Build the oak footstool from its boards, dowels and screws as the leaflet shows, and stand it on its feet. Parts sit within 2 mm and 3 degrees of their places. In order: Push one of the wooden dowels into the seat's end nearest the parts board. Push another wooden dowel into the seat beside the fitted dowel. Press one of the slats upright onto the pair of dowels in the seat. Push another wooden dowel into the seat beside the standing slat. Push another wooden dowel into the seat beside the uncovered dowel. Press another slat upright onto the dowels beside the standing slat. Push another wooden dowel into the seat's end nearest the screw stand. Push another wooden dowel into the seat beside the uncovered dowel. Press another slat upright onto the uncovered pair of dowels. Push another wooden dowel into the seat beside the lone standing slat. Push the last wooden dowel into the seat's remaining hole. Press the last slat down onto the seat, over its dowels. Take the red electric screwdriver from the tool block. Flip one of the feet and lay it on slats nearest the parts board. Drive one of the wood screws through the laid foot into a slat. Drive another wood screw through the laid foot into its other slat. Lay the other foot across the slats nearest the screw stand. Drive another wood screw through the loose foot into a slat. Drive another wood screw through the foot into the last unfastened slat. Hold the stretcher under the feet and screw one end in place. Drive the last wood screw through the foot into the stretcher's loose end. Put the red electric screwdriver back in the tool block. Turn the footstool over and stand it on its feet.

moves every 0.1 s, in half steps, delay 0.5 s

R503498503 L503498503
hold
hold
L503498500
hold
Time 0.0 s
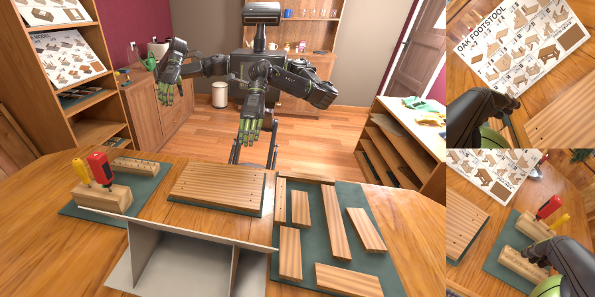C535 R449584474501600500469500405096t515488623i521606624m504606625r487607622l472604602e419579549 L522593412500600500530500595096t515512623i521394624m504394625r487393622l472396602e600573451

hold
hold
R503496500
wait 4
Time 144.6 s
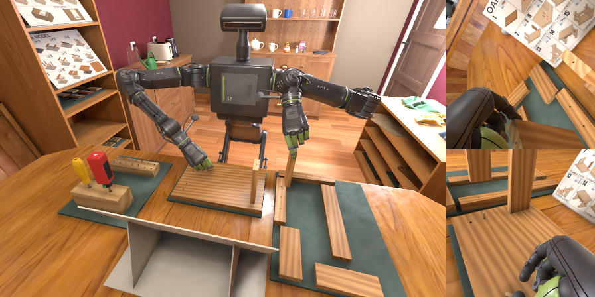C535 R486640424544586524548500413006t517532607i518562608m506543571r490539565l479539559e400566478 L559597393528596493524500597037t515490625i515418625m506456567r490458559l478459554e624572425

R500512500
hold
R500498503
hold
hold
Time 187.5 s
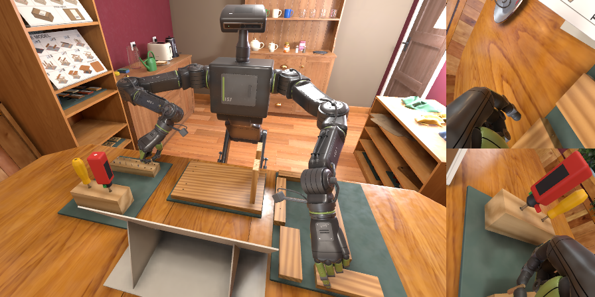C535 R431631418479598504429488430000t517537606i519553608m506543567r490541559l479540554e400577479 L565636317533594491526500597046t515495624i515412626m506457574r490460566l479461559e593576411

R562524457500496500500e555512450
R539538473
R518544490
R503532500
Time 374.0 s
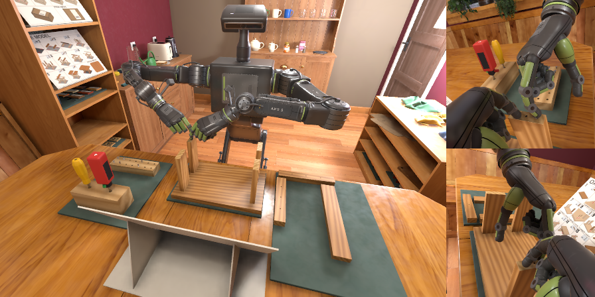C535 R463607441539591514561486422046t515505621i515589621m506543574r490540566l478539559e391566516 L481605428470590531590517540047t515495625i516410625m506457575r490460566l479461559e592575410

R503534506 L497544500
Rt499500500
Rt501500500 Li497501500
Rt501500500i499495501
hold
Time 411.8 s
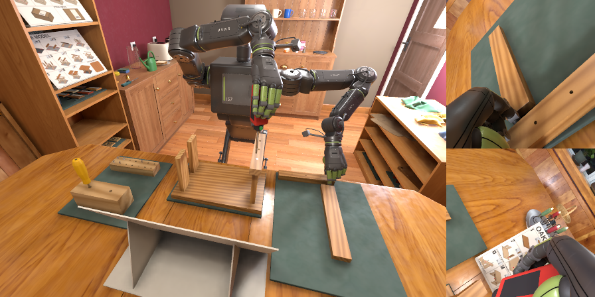C535 R529560384483598495518499402036t509520624i521570625m504572625r488575622l472588610e466527449 L609647411514599497521500598023t515480624i515427625m507457574r490460566l479461560e656567486

Lt500500501
Lt500498500i500505500m500500499
Lt501493499i501510499m500500497r500500498l500500498
Lt501490498i501511498r500500497l501500497
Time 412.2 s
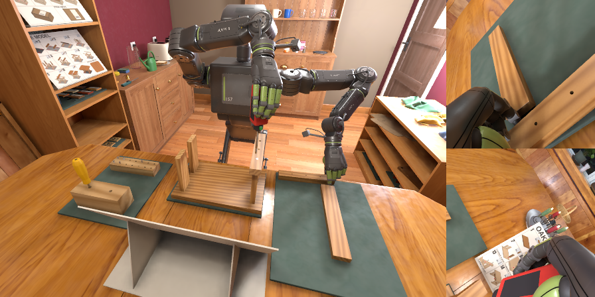C535 R529560384483598495518498402036t508520624i521570625m504572625r488575622l473589609e466527449 L609647411514599497521500598021t515477624i515426625m507457574r490460566l479461560e656567486

Rt497531490i500485496 Lt501489498i501511498m500500497r500500497
Lm500500497r500500497l501499497
Lm500500497r500500497
Lm500500497r500500497l500500498
Lm500500497r500500497l500500498
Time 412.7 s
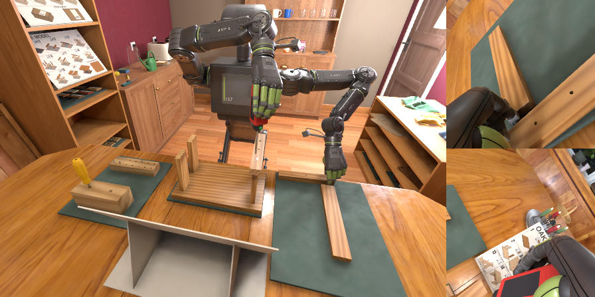C535 R529560384483598495518498402036t508520624i521570625m504572625r488575622l473589609e466527449 L609647411514599497521500598018t515475624i515428625m507457572r490460565l479461558e656567486

R482496508500502500500 L507488498501500501500
R454494517499508499500e464488513 L525468491502498504500m500500497r500499498l500499498
R424492525499514499500e440484520 L543452486502498504500
R406490533500518500500e430486525 L552446483500498506500
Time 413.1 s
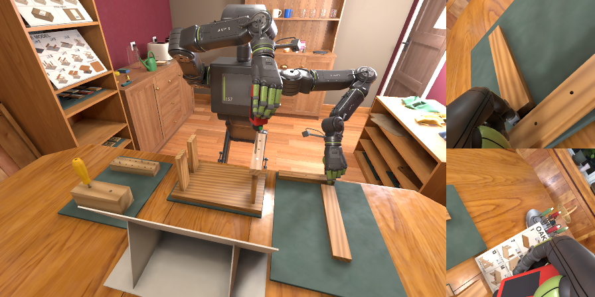C535 R529560384483598495518498402036t505520623i522569625m504572625r488576622l473589609e466527449 L609647411514599497521500598017t515475625i515429625m507457568r490460561l479460555e656567486

R399490534500520500500e427488528 L566448479502498507500m500499498r499499499l500499499
R401492533500520500500e429492532 L583452476502500510500
R401492533500520503500t501531491m501491497l500498500e432494535 L595456474503502511500
R402490532500520503500e435498538 L597460476503502511500t500489497m500499500r500499499l500500499e500502508
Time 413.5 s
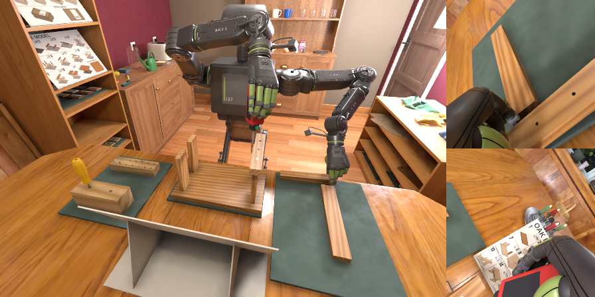C535 R523560386484599496514498401036t505520623i522569625m505572625r488576622l473589609e458525452 L612643409512599498520499598017t515475625i515429625m507456565r490459558l479459553e656566491

R399490532500520500500e435500540 L598460474502502513500e501516499
R398492533501520501500t503531491r499496499l501498500e435504543 L595460474502502513500e504522487
R398492533501520501500e439506544 L594458476502504510500
R399492532500520500500e442508547 L597460476502504510500
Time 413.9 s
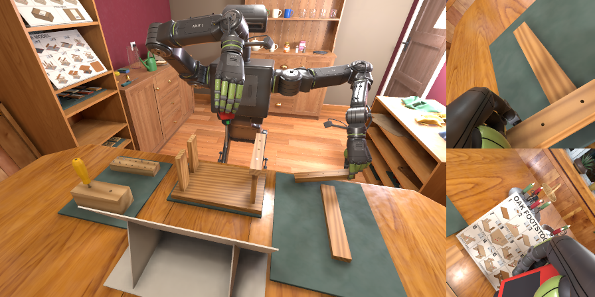C535 R501559393484599497499497400035t505520623i522569625m505572625r488576622l473588609e441523459 L628633404506600500520499598018t515475625i515429625m507456563r490459557l478458552e655561497

R402492532500520500500e446510548 L591458476502502510500
R402492532501520501500e451512547 L587450477502502507500
R402498534501518501500e452518548 L548444487500502494500
R402508537500518500500t504531491l500499500e451524553 L482442505494500478500
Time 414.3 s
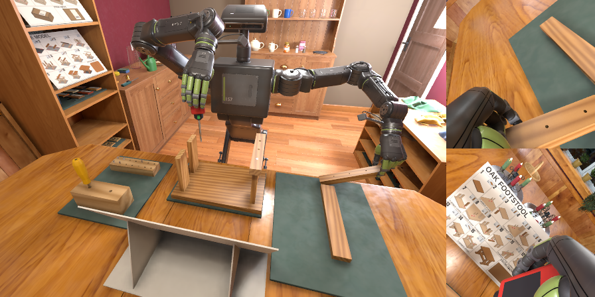C535 R479557400483598500484497401035t504520623i522568625m506572625r488576622l472586610e426524469 L650624398496600501521499598018t515475624i515428625m507455563r490458556l478458551e655565494

R408524543499520501500e452528551 L431442521492500468500
R418542549499520501500e455534548 L410442526492500468500
R432556549500518500500t505532491e458540548 L403456524494500478500
R439564547501516501500e461544548 L400472524
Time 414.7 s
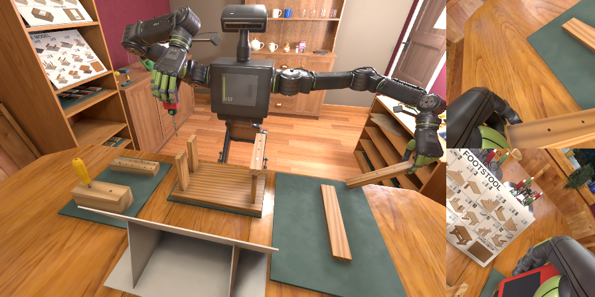C535 R457556406483599502470497405035t504520623i522568625m506572625r487576621l473585610e414528480 L669615393490599503524500597018t514475624i515428625m507455563r490458556l478458551e656568485

R441566546501516501500e463548548 L398484525t502490498r500499500
R441568546500516500500e466550553 L396496526
R439570547500516500500 L396504526503500503500
R441566549500516500500 L396510526502500507500
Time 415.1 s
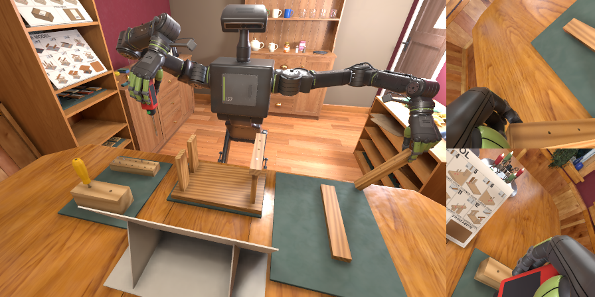C535 R439564416484599504456496410035t505520623i522568625m506572625r487576621l472584610e403536491 L655603397512599497524500597018t514475624i515428625m507455563r490458556l478458551e655564496

R446566543500516500500 L398518525503500511500
R457566531501512501500 L403526524506500517500
R468562519501506501500 L407536523506500522500e502506483
R479554508500502500500t506532491i498486496m499490497 L413548520505500524500e504510484
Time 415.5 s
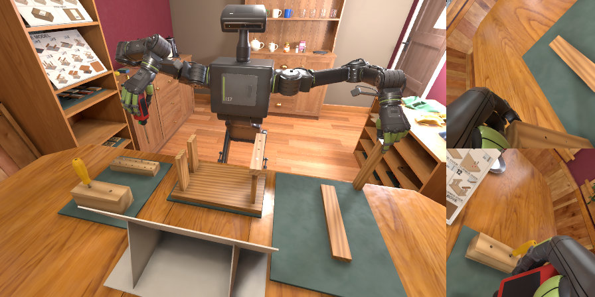C535 R425579426484599506446496416035t505520623i522569625m506572625r487576621l472584610e395547503 L633600402514599496524500597018t515475624i515429625m507455563r490457556l478458551e655562498

R490536502 L420558518505500524500
R497514500 L428568518506500525500
L438578516506500525500
L447588513505500524500
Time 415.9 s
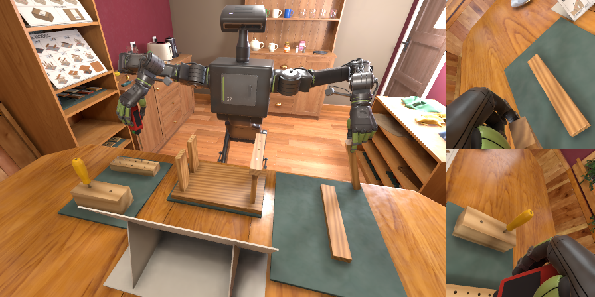C535 R414595435484598508438496422035t505520623i522569625m506573625r487576621l472584610e392558513 L611605408504600499524500597018t515475624i515429625m507455563r490457556l478458551e655562496

L459590511505500524500
L471590508505500524500
L485582505503500520500
L494568503503500514500t500490498
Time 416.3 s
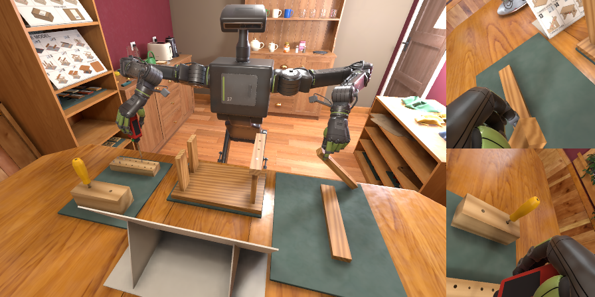C535 R412602435485599507437496422036t506520624i521569625m505572625r487576621l472584610e391560515 L593619412486599504524500597018t515475624i515429625m507455563r490457556l478458551e655563490

L499542501502500510500
L500516500
hold
hold
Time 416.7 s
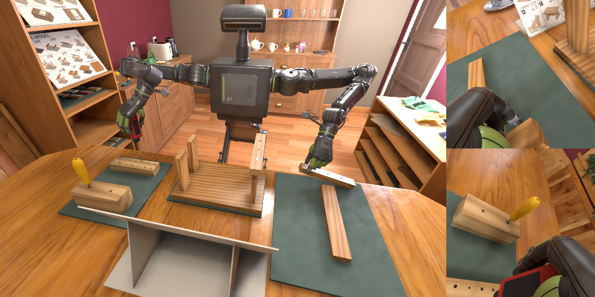C535 R412602435485599507437496422036t506520624i521569625m505572625r487576621l472584610e391560515 L584639414469595508524500597018t515475624i515429625m507455563r490457556l478458551e655565483

hold
hold
hold
R503498497
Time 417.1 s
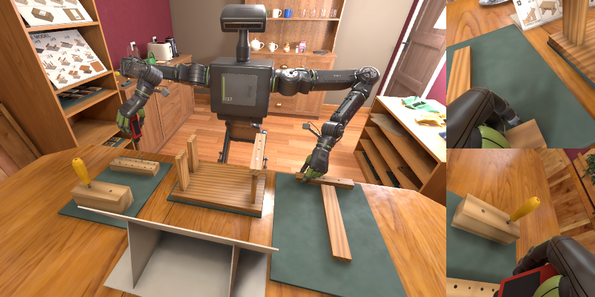C535 R412601435485599507437496422036t506520624i521569625m505572625r487576621l472584610e391560515 L583646414463593509524501597018t515475624i515429625m507455563r490457556l478458551e655566480

hold
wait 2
R500500497497502500500 L501502501t500495499i501505499
R501504496 Lt501500500i500501500
R500504497 Lt500502500i500498500
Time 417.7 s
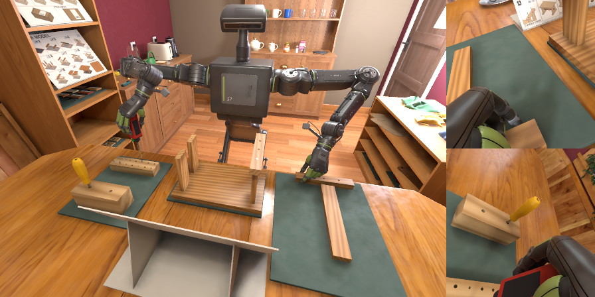C535 R413602435485599507437496422036t506520624i521569625m505572625r487576621l472584610e391560514 L583646414463593509524501597018t515475624i515429625m507455563r490457556l478458551e655566480

R497504497499500501500 Lt500504500i500496500
R494504500 Lt499510500i500492500m500501503r500501502l500501501
R497504503 L500494500m500501506r500500504l501503503
R499504501 L501466499t500506500i500497500m500500506r500501504l501502505e501494517
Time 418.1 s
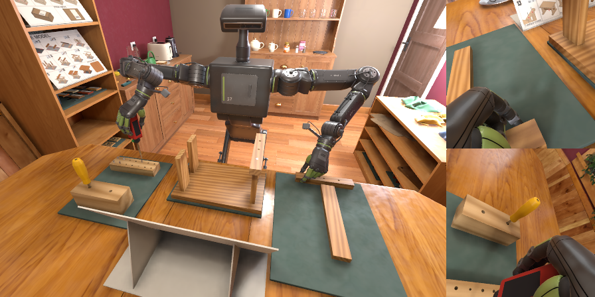C535 R413602435485599506437495423036t506520624i521569625m505572625r487576621l472584610e391560514 L583646414463593509524500597019t516475624i515428625m507455563r490457556l478458551e655566480

R500506500 L504440498500500497500m500500506r500503504e501488531
R500508500 L518436495497500486500m500501505r500502504l500500502
R500510500 L534448493494500475500m499501504r500501505l500500502
L545462490493498469500
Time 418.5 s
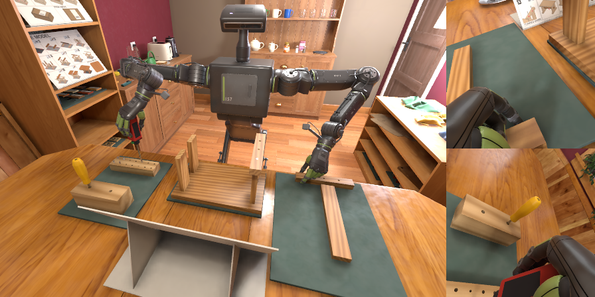C535 R412604434484599506437494423036t506520624i521569625m505572625r487576621l472584610e391561515 L583646414464593509524500597031t515484624i515420626m507456566r490458558l478460552e655566480

R499508501 L551474487492498465500m500500501l500500502
R499490501 L549480486490500464500
R499474501 L548486487492500465500l501500502
R499458499 L535512492495498473500
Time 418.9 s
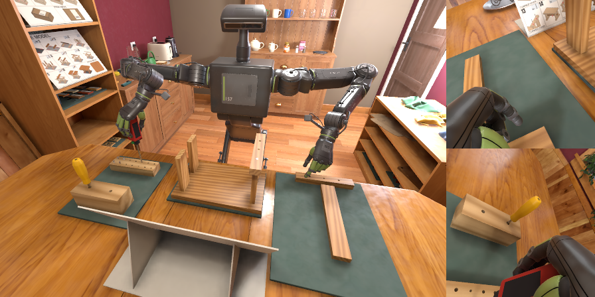C535 R412604434484599505437494423036t505520624i521569625m505572625r487576621l472584610e391561515 L588634414473596506524500597032t515486624i515420625m506457573r490460564l478461556e655563487

R500452500 L523536496497498483500
R500450500 L510530498498500493500
R500452500 L504512498
R500470500l499499500
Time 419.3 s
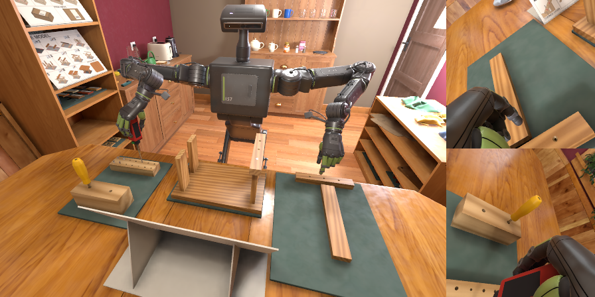C535 R412603435484599506437494423036t506520624i521569625m505573625r487576621l472584610e391561515 L600630411499600500523500597032t515486624i515420625m506457574r490460566l478461558e655562490

R500488500
hold
hold
hold
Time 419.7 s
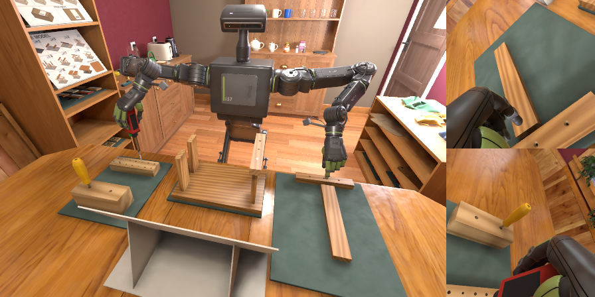C535 R412593435484599506437494423036t506520624i521569625m505573625r487576621l472584610e392558514 L603635410507600498522500597032t515486624i515420625m506457574r490460566l479461559e655562487

hold
Rt506532490l502500500
L503500500
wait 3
R517470497500496500500e503478494
R534442493500490500500
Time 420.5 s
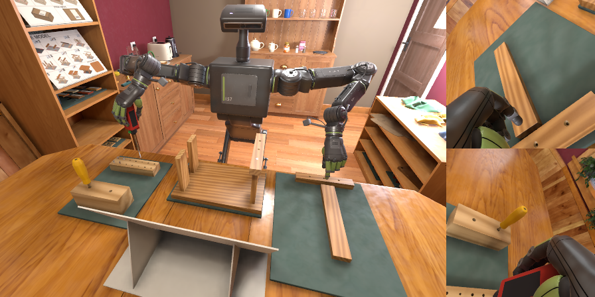C535 R412591435484599506437495423036t506520624i521569625m505573625r487576621l472583610e392558514 L603635410507600498522500597032t515486624i515420625m506457574r490460566l479461559e655562487

R545420493501486501500
R551412493501486501500
R553408490500486500500
R553410490500484500500e522444471
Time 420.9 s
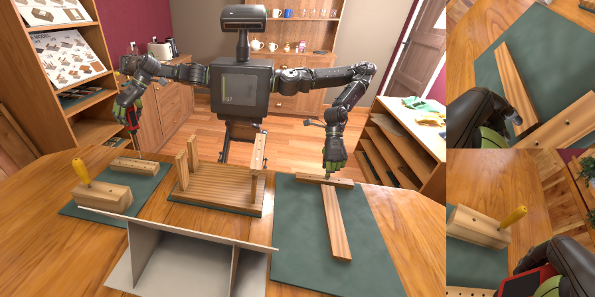C535 R413590434485599506438495422036t506520624i521569625m505573626r487576621l472583610e392556513 L603636410507600498522500597032t515486624i515420625m506457574r490460566l479461559e655562488

R555410491500484500500e527440474
R559412492500484500500
R569424491500482500500
R580436487500480500500t505531490i500484495l499500500
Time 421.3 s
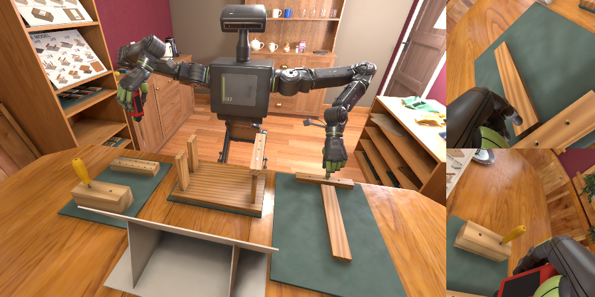C535 R424571432484599504446495416036t506520624i521569625m505573626r487576621l472583610e395546507 L604636410507600498522500597032t515486624i515420625m506457574r490460566l479461559e655562488

R590456486500482500500
R597472484500482500500e544452459
R600488484500480500500e547456459
R601496485500480500500e549464456
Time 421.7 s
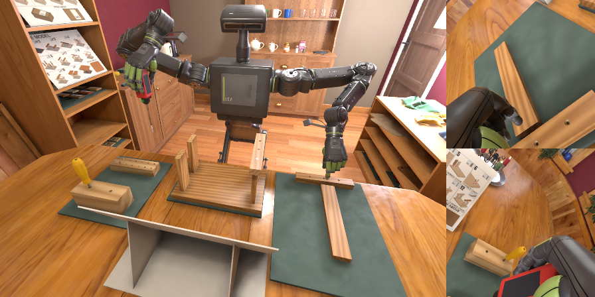C535 R437553430483599502457495410036t506520624i521569625m505573626r487576621l472583610e402534500 L604636410507600498522500597032t515486624i515420625m506457574r490460566l479461559e655563488

R600500484500482500500e551470454
R600500484499482499500t504532491l502500500e555470453
R600498484499482499500e558472456
R601498485501482499500e562476457
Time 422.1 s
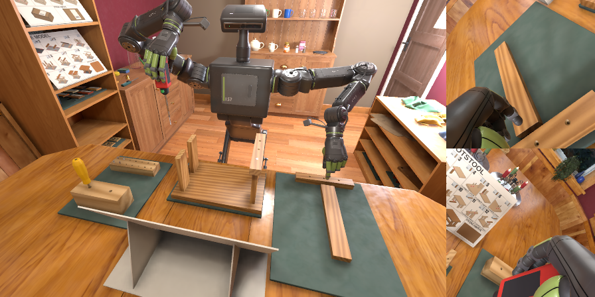C535 R459547427483599500471494404036t506520623i522569625m505573626r487576621l471583610e412523490 L604636410507600498522500597032t515486624i515420625m506457574r490460566l479461559e655562488

R599498485501480499500e565480457
R599498485499480499500e567484458
R599498485499482499500e571486462
R601500485500482500500e575488464
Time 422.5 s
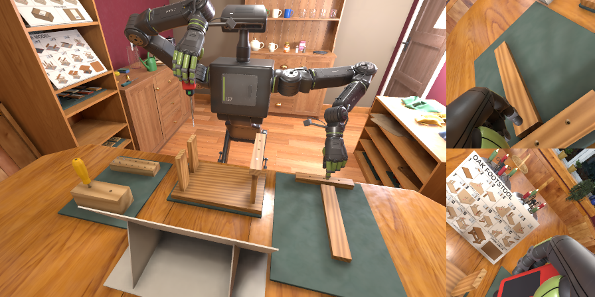C535 R482547423483599497485494401036t506520623i522569625m505573626r487576621l472583610e424517480 L604636410506600498522500597032t515486624i515420625m506457574r490460566l479461559e655562488

R601498485500480500500e577492465
R601498485499480499500e577496468
R597502484499482499500e577500473
R591506484499484499500
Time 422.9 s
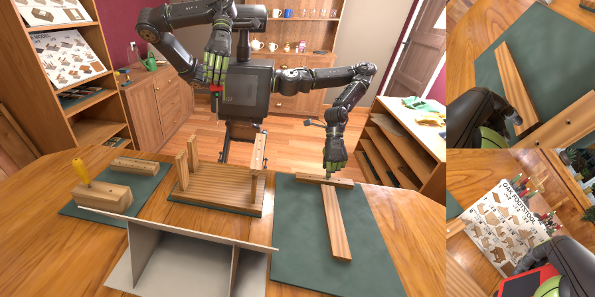C535 R504548419484599495499495400036t506520624i522569625m505573626r487576621l473583610e439513471 L604636410506600499522500597032t515486624i515420625m506457574r490460566l479461559e655563488

R566520485499488499500
R538532486
R514524491t505532490i498485495l499500500
hold
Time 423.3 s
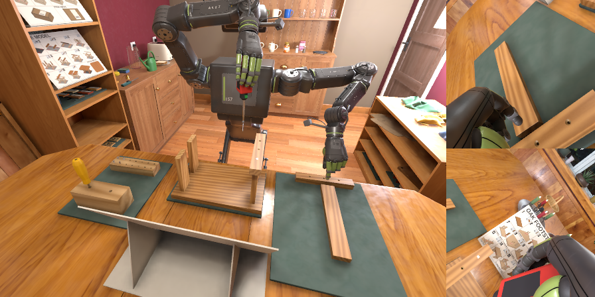C535 R527548415485599493513495401036t506520624i522569625m505573626r487576621l473583610e456512464 L604636410506600499522500597032t515486624i515420625m506457574r490460566l479461559e655562487

R499496501
hold
R499498501
R496502502500498500500
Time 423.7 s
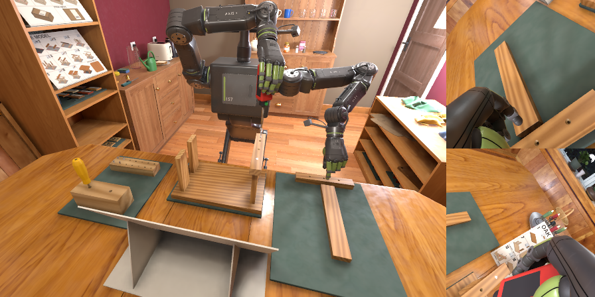C535 R537554412485599492518494402036t506520624i522569625m505573626r487576621l472583610e464514460 L604636410506600499522500597032t515486624i515420625m506457574r490460566l479461559e655562487

R492506500
R492508500
R496508502l502500500
R499502501
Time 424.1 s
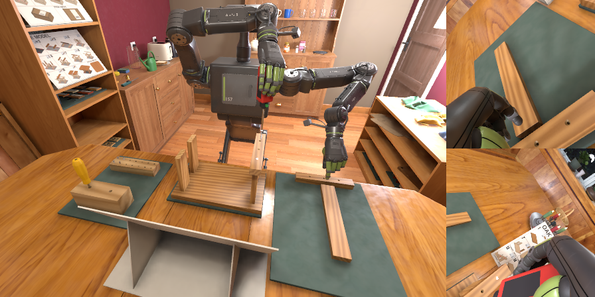C535 R538554412486599491518494402036t506520623i521569625m505573626r487576621l471582610e464514460 L604636410506600498522500597032t515486624i515420625m506457574r490460566l479461559e655562487

hold
hold
hold
Rl499501500
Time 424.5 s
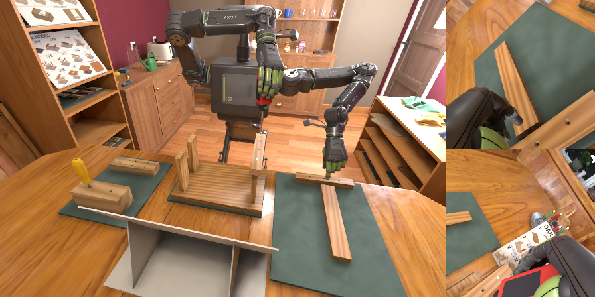C535 R537557412486599491519494402036t506520623i521569625m505573626r487576621l472583610e463515459 L604636410506600499522500597032t515486624i515420625m506457574r490460566l479461559e655562487

hold
R496496504
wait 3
R497504500
R499510499
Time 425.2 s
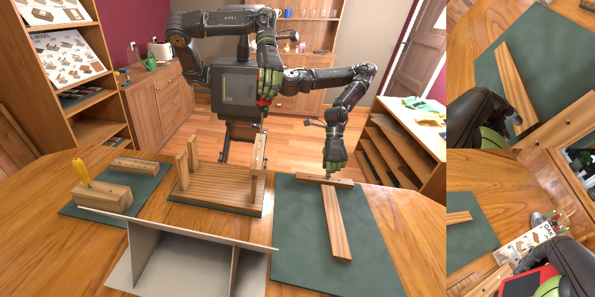C535 R537557412486599491519494402036t506520623i521569625m505573626r487576621l471583610e463515459 L604636410506600499522500597032t515486624i515420625m506457574r490460566l479461559e655562487

R499516499
R497518500l501500500
R497516500
R497510503
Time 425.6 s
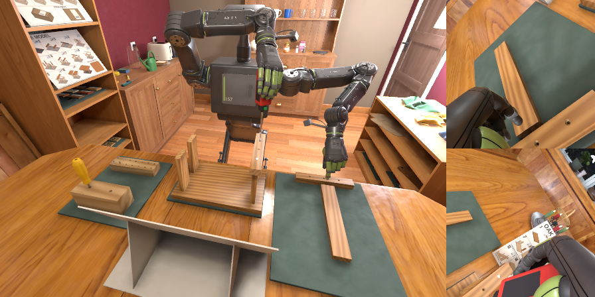C535 R537557412486599491519494402036t506520623i521569625m505573626r487576621l471583610e463515459 L604636410506600499522500597032t515486624i515420625m506457574r490460566l479461559e655562487

R497506503
R497506503
R497508503
R497510503e503498503
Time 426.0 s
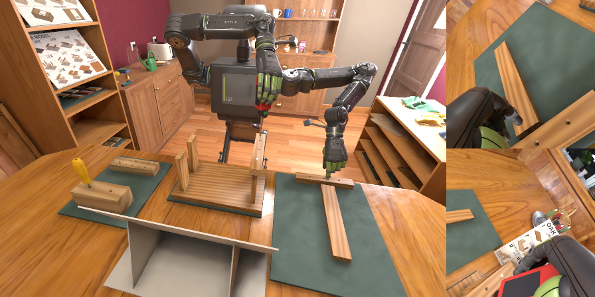C535 R537561411486599491519494402036t506520623i521569625m505573626r487576621l472583610e462517458 L604636410506600499522500597032t515486624i515420625m506457574r490460566l479461559e655562487

R497510500
R497510500
R496510502
R496512502t504531491
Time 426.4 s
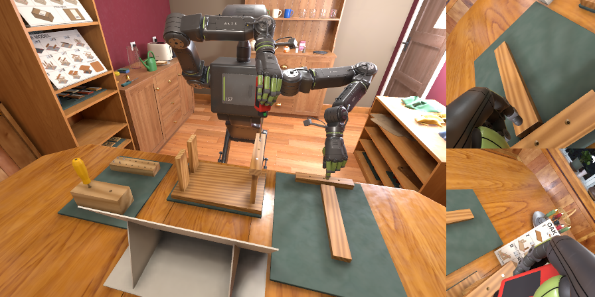C535 R537562412486599491519494402036t506520623i521569625m505573625r487576621l472583610e462517457 L604636410506600498522500597032t515486624i515420625m506457574r490460566l479461559e655562487

R496514502
R496518502
R496522502
R496524502
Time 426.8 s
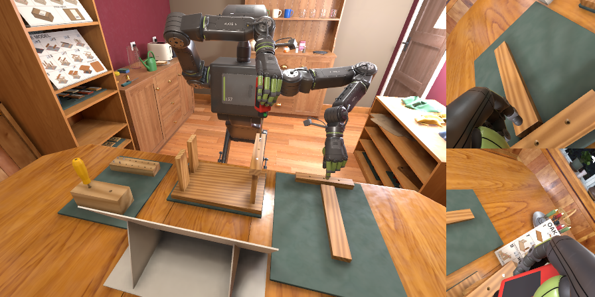C535 R537562412486599491519493402036t505520623i521569625m505573625r487576621l472583610e462517458 L604636410506600498522500597032t515486624i515420625m506457574r490460566l479461559e655563488

R494526500t512531491i500486496
R494528500504502501500
R494528500
hold
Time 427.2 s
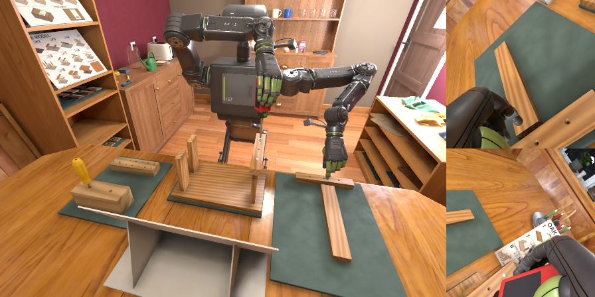C535 R537563412486599490519493402035t504520623i521569625m505573625r487576621l472584610e462517458 L604636410506600498522500597032t515486624i515420625m506457574r490460566l479461559e655563488

hold
hold
hold
hold
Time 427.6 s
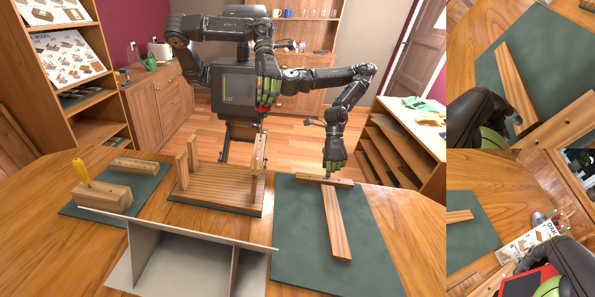C535 R537563412486599490519492402036t507520623i522569625m505573625r487576621l472583610e462517458 L604636410506600498522500597032t515486624i515420625m506457574r490460566l479461559e655563488

hold
R496524499
R496524499
R497524500
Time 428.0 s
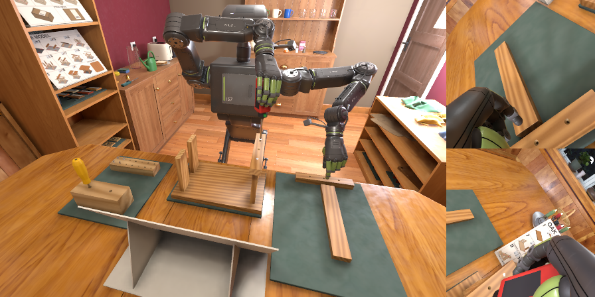C535 R537563412486598490519492402036t507520623i522569625m505573625r487576621l472583610e462517458 L604636410506600498522500597032t515486624i515420625m506457574r490460566l479461559e655563488

R497524500
hold
R494524500
R494524500
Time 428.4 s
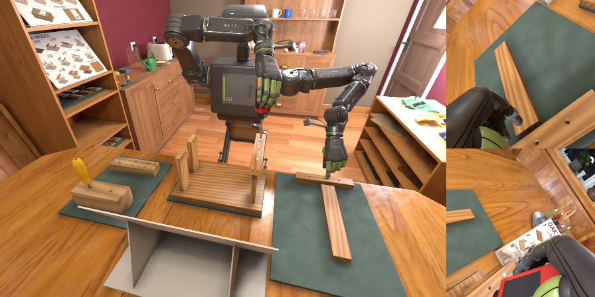C535 R537564412486599490519493402036t507520623i522569625m505573625r487576621l472583610e462517458 L604636410506600498522500597032t515486624i515420625m506457574r490460566l479461559e655563488

R496524499
R497524500
R497524500
hold
